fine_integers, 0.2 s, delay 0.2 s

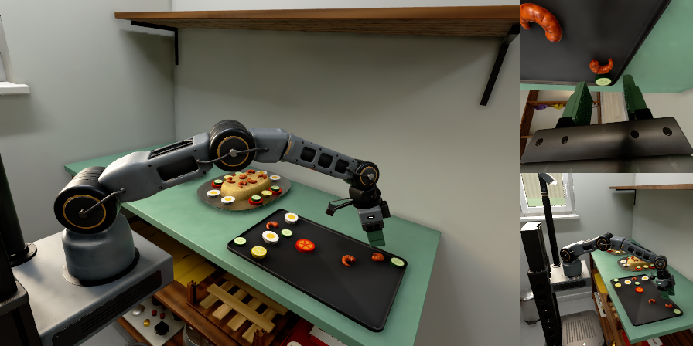R 542 -494 71, 15 -38 -91, 93 38 0, 44. Base. Camera -196 -584 495, 78 51 -38, 57 -82 8
54227,-49387,7077,15497,22999,-3317,4431,0,0,0

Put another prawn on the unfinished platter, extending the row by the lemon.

54371,-51061,4696,15685,22787,-3508,4431,0,0,1
